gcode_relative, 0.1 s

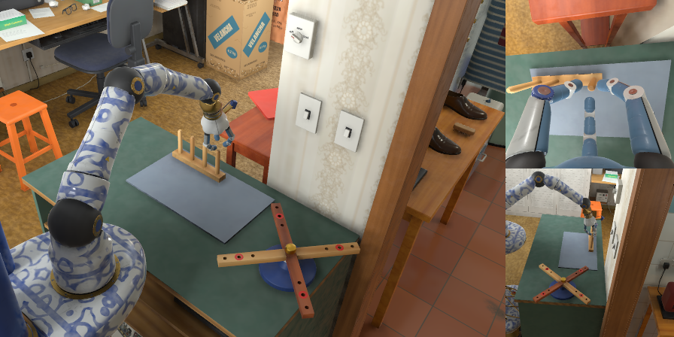R 699 129 162, 33 8 -94, -52 -81 -25, 27, tips 0 -21 146, 18 11 147, -19 11 146. Base. Camera -348 -728 1114, 65 44 -61, 61 -79 8

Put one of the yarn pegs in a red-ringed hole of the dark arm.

G91 G1 X-0.3 Y0.0 Z-10.6 A0.0 B0.0 C0.0 S26.5
